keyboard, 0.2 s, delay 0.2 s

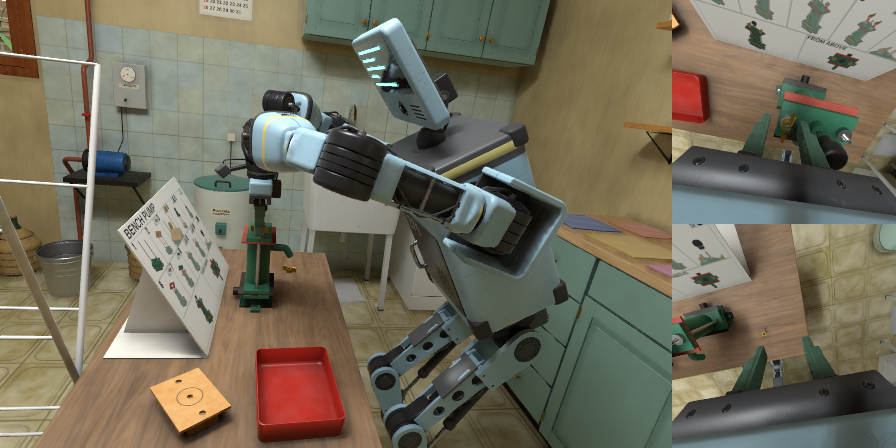R -156 266 1180, 0 100 0, -14 0 99, 50. L -144 323 879, 0 100 1, -16 -1 99, 38. Base. Camera 537, 4 32 95, 99 -11 0

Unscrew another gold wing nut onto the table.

L> a1 s13
